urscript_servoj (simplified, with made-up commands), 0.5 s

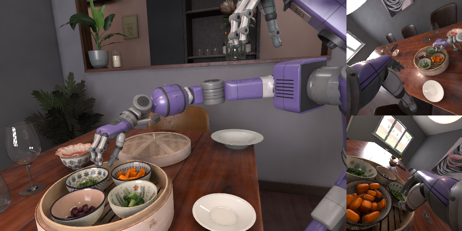R joints -59 136 89 47 132 -32 -49, 775 -306 868, 38 19 -90, 81 41 43, 23, tips 15 28 124, 24 67 125, 6 66 125, -10 40 66. L joints 159 14 -70 88 -95 109 -108, 485 -22 1169, 0 0 -100, -100 0 0, 96, tips 15 12 123, 21 -106 124, 4 -106 125, -13 -107 122. Torso joints 278. Camera 828 317 1126, -40 -89 -22, -91 42 -5
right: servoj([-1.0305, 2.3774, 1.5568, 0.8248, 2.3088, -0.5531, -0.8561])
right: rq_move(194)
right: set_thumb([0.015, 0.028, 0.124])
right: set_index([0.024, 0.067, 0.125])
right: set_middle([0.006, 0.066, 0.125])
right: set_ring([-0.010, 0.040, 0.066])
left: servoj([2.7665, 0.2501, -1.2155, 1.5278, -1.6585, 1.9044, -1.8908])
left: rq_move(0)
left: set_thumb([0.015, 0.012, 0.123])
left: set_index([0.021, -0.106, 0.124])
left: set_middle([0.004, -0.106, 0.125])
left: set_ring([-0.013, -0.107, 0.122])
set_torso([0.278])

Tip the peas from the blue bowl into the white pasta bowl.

right: servoj([-1.1136, 2.4267, 1.6151, 0.7446, 2.3490, -0.5443, -0.9572])
right: rq_move(223)
right: set_thumb([0.015, 0.033, 0.124])
right: set_index([0.024, 0.061, 0.125])
right: set_middle([0.006, 0.061, 0.125])
right: set_ring([-0.010, 0.040, 0.067])
